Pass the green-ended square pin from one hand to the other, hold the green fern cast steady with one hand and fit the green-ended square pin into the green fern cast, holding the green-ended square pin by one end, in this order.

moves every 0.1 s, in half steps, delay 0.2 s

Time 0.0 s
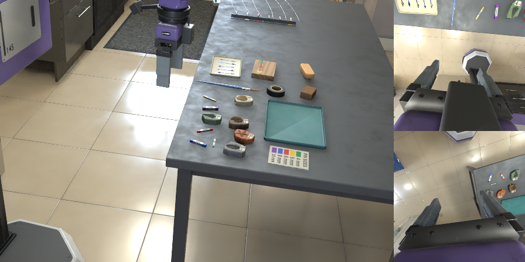C531 R497627518500600500524500597094e414559520 L495638653500600500476500403094e425552618

hold
R500504500 L500504500
R500514500e500514500 L500514500e500514500
R500530500e500530500 L500530500e500530500
R500546500e500544500 L500546500e500544500
R500560500e502550500 L500560500e502550500
R500560500e500552500 L500558500e502552500
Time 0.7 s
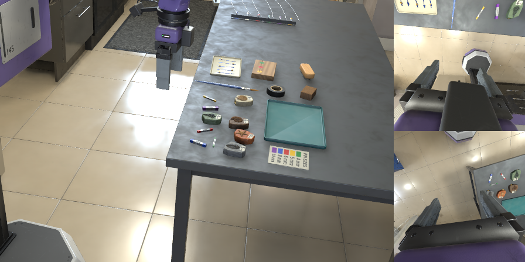C531 R497630518500600500524500597094e414561520 L495641653500600500476500403094e425554618

R500558500e500552500 L500558500e502552500
R500552500e500552500 L500552500e500552500
R498550500e500552500 L498550500e500552500
R500548500e500552500 L498548500e498552500
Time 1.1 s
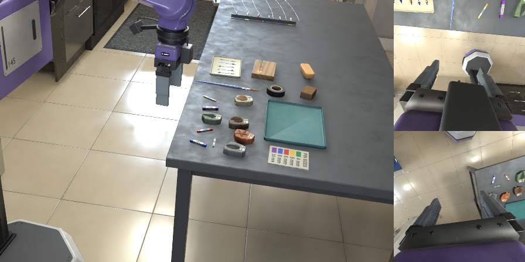C531 R497640518500600500524500597094e414570520 L495651653500600500476500403094e426563618

R500550500e500552500 L500550500e498552500
R500550500e500552500 L500552500e500552500
R500552500e500552500 L500552500e500552500
R500550500e500552500 L500550500e500552500
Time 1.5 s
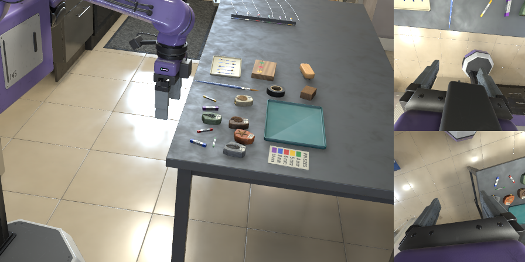C531 R497649518500600500524500597094e414579520 L494660653500600500476500403094e425572618

R500544500e498550500 L500544500e498552500
R500532500e498544500 L500532500e494544500
R500518500 Le496528500
R498506500
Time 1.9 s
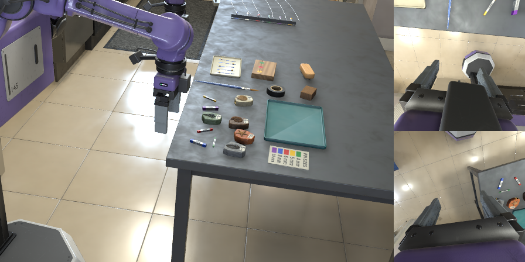C531 R497658518500600500524500597094e414588520 L495669653500600500476500403094e425581618

hold
hold
R500502500
hold
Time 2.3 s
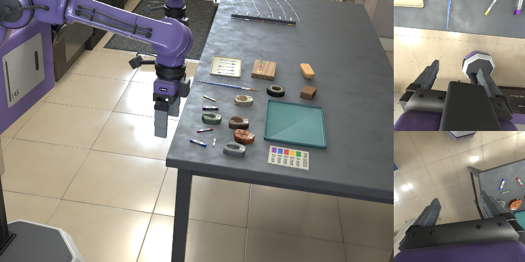C531 R497660518500600500524500597094e414592520 L495671653500600500476500403094e425584618

R500502500500498500494 L502502494500502500494
R496502504500490502500e501500488 L509504476500510500500
R494502508500480502493 L520506453500522500489
R491504512500468504500e499500478 L532510425500534500500
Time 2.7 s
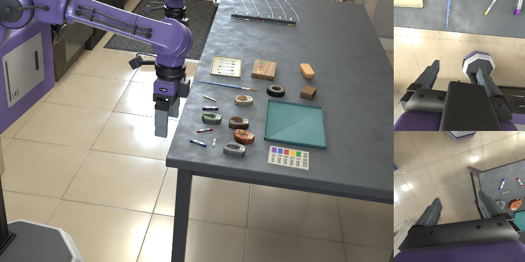C531 R497660518500600500523500597088e414592520 L495671652500600500476500403088e425584618

R489506515502460504493e501500484 L541512406500542500494e510504500
R487506517502454506500e501502488 L545512398500546500500e514506503
R487506519500454506494 L547512394500548500494e520508507
R485506519498454506500 L547512394498548500500
